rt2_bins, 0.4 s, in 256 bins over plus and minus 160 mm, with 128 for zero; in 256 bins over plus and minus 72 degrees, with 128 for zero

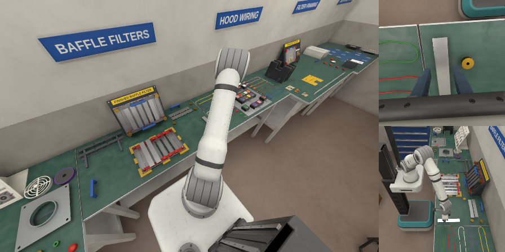R 391 -399 58, 0 1 -100, -2 100 1, 40. Base. Camera -12 107 769, 53 -36 -77, -56 -83 0

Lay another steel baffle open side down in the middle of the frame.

0 130 128 107 128 128 128 160 128 128 128
